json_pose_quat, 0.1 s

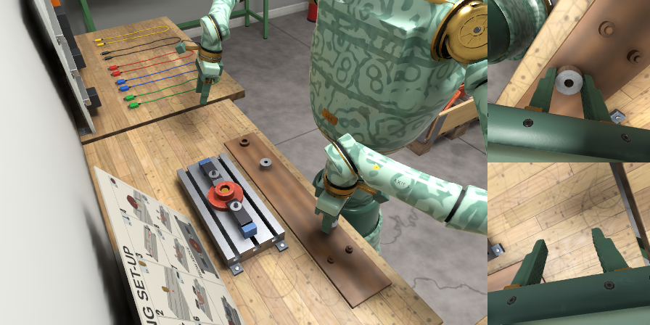R 392 -320 128, 30 -7 -95, -22 -98 0, 59. L 304 218 37, 0 0 -100, 91 42 0, 33. Base. Camera 694 545 688, -33 -65 -69, -88 48 -3
{"right": {"position": [0.392, -0.320, 0.128], "rotation": [0.017, 0.982, -0.109, 0.152], "gripper": 0.059}, "left": {"position": [0.304, 0.218, 0.037], "rotation": [0.001, 0.539, 0.842, -0.001], "gripper": 0.033}, "base": [0.000, 0.000, 0.000]}

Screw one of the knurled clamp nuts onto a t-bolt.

{"right": {"position": [0.392, -0.321, 0.128]}, "left": {"position": [0.304, 0.219, 0.068], "gripper": 0.023}}
